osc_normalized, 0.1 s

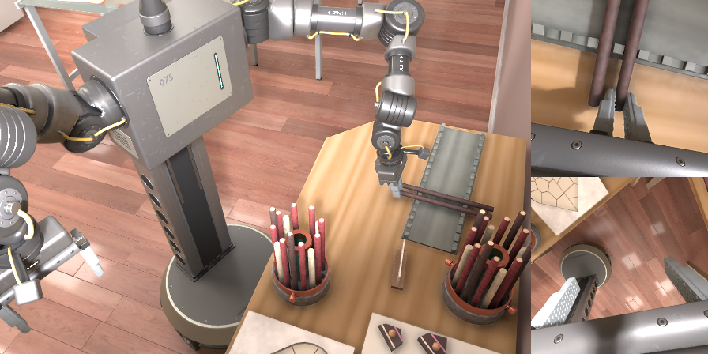R 420 -479 1248, 0 0 -100, 0 -100 0, 110. L 512 336 825, 24 8 -97, 31 -95 0, 13. Base. Camera 901 -459 1813, -53 44 -73, 71 70 -10

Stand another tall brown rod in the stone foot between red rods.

[0.000, 0.000, 0.000, 0.000, 0.000, 0.000, -1.00, 0.001, -0.001, 0.062, 0.000, 0.000, 0.000, 1.00, 0.000, 0.000, 0.000]
